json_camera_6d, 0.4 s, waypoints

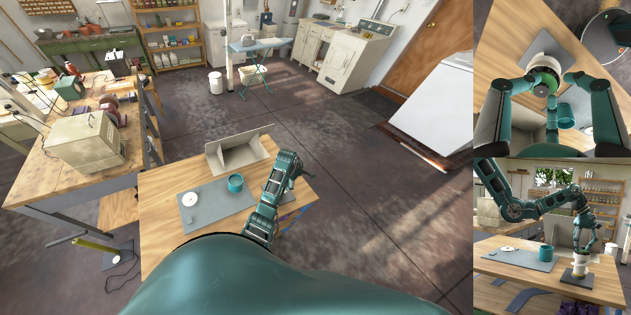R 243 121 787, 0 63 78, -83 43 -35, 43, tips 0 -29 152, 26 15 153, -26 15 152. Base. Camera 1713, 0 -63 -78
{"arm": {"position": [0.243, 0.121, 0.787], "rotation": [0.550, 0.649, -0.525, -0.835, 0.426, -0.349], "gripper": 0.043, "thumb": [0.000, -0.029, 0.152], "index": [0.026, 0.015, 0.153], "middle": [-0.026, 0.015, 0.152]}, "base": [0.000, 0.000, 0.000]}

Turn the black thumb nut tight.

{"arm": {"position": [0.243, 0.104, 0.801], "rotation": [0.551, 0.649, -0.525, -0.835, 0.428, -0.346], "gripper": 0.044, "thumb": [0.000, -0.030, 0.152], "index": [0.026, 0.016, 0.152], "middle": [-0.027, 0.015, 0.152]}, "base": [0.000, 0.000, 0.000]}
